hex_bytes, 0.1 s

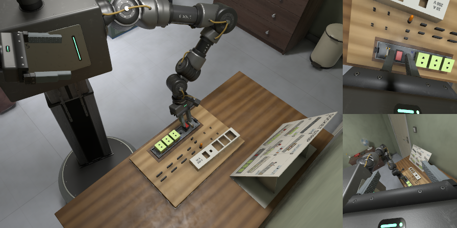R -246 465 493, 88 29 37, 36 8 -93, 110. L 106 1062 716, 26 93 -27, -72 0 -69, 29. Camera 1157, 3 81 58, 100 -3 0

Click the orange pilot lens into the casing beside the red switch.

8008008008008008000008A280A825800800800C89
